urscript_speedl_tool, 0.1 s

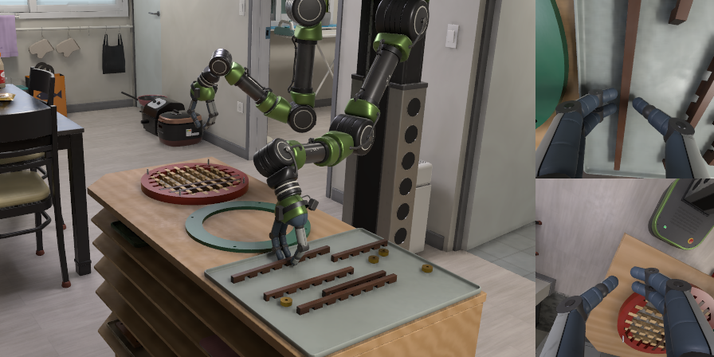R -214 553 2223, 0 100 -1, 91 0 -41, 17, tips 0 -17 145, 12 16 146, -12 16 146. L 71 659 1387, 0 100 0, 61 0 -79, 20, tips 0 19 145, 12 -18 146, -12 -18 147. Base. Camera 1527, 1 32 95, 100 -3 0

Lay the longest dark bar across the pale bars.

speedl(in_tool([0.000, 0.000, 0.000, 0.00, 0.00, 0.00]), a=5) # right
rq_move(220) # right
set_thumb([0.000, 0.000, 0.000]) # right
set_index([0.000, 0.000, 0.000]) # right
set_middle([0.000, 0.000, 0.000]) # right
speedl(in_tool([-0.001, -0.001, 0.006, 0.00, 0.00, 0.00]), a=5) # left
rq_move(216) # left
set_thumb([0.000, -0.023, 0.000]) # left
set_index([0.000, 0.021, 0.000]) # left
set_middle([0.000, 0.031, 0.000]) # left
set_base([0.000, 0.000, 0.00])
